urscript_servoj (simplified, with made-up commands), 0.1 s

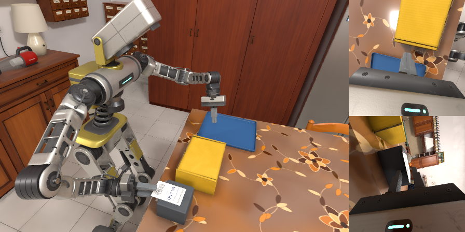R joints 51 69 -129 118 -82 -79 48, 349 -259 73, 97 25 0, 0 0 100, 28. L joints 55 43 -46 104 72 -88 -46, 491 159 176, 24 -34 -91, -97 1 -26, 0. Torso joints 408. Base. Camera 567 -735 751, -25 80 -54, 94 33 4
right: servoj([0.8873, 1.2076, -2.2461, 2.0633, -1.4316, -1.3790, 0.8357])
right: rq_move(190)
left: servoj([0.9638, 0.7506, -0.8080, 1.8164, 1.2568, -1.5322, -0.7982])
left: rq_move(255)
set_torso([0.408])
set_base([0.000, 0.000, 0.0000])

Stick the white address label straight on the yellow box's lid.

right: servoj([0.8737, 1.2081, -2.2200, 2.0607, -1.4281, -1.3656, 0.8330])
